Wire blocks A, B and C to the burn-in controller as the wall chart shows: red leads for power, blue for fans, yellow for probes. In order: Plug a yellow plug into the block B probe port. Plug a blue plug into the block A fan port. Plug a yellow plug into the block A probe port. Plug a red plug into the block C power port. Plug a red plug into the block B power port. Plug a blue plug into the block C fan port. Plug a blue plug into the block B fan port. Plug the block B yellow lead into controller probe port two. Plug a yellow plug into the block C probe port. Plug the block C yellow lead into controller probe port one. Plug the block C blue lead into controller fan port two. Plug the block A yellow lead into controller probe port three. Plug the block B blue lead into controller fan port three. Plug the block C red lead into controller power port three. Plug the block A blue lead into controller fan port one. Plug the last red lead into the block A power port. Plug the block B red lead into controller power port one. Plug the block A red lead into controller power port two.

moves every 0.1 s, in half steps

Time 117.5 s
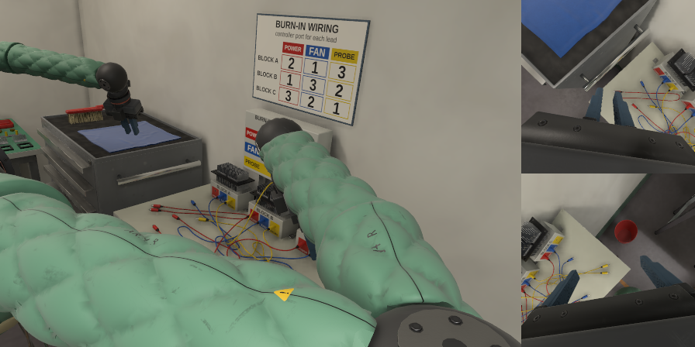C523 R532604413536593508511504401110e523548283 L398602562510591541597500477020e269544565

R513490496496498490500
R507492496496500493500
R506494497497500494500
R504494499499498496500
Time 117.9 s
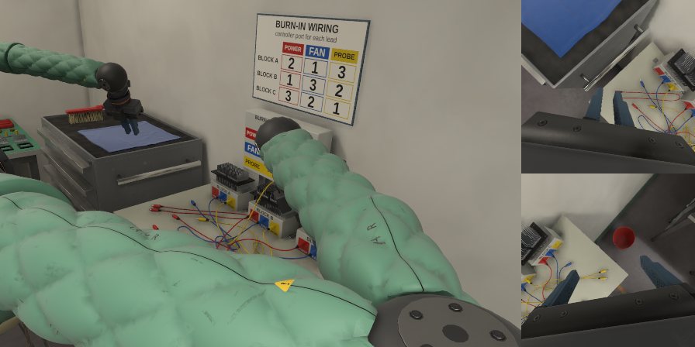C523 R535603412541591505512501401110e524547283 L398602562510591541597500477020e269544565

hold
R500496497
hold
hold
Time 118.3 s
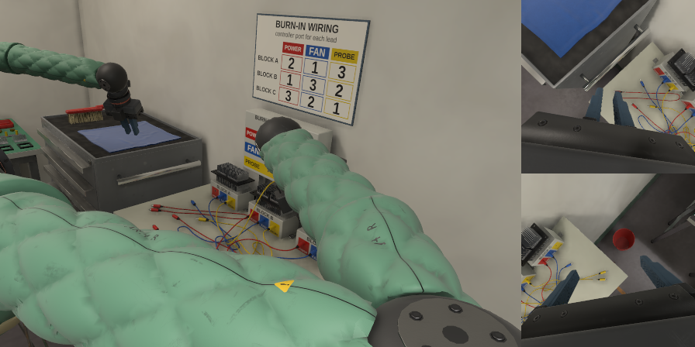C523 R535602412542591506513500401110e524548283 L398602562510591541597500477020e269544564

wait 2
R496496499
hold
R497496497
hold
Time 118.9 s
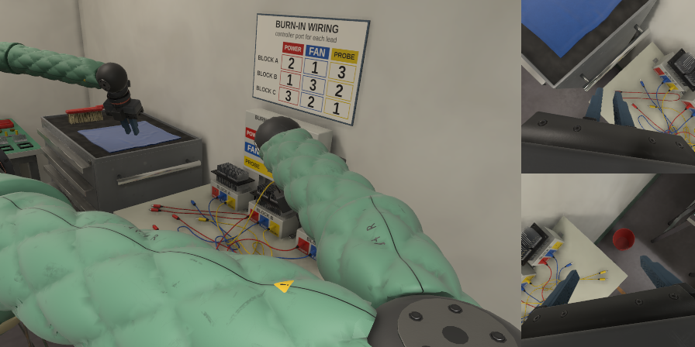C523 R535602412542591506513500401110e524547283 L398602562510591541597500477020e269544565

hold
R494508506499512499478
R492522514500526497460
R490538519500538494460e535476570
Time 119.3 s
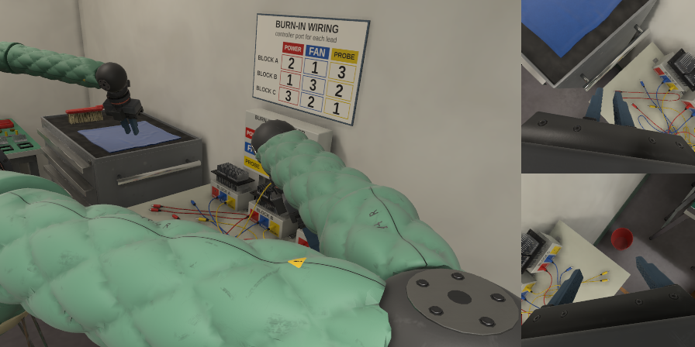C523 R534606414543590500500500400085e526546288 L398602562509591541597500477020e269544564

R489550520500546494460
R486554520498552493470
R486556517498554493466
R486558514498554493500
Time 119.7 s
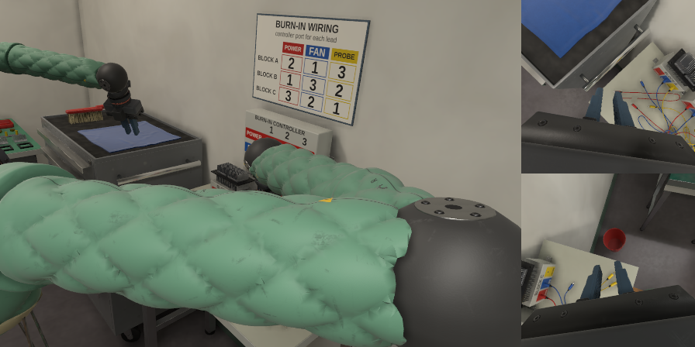C523 R532618418544588482462500407021e534543305 L398602562509591541597500477020e269544565

R486562514497554494496
R486560514497554494500e530510596
R485562516497554494500e525514597
R485564516496554496500
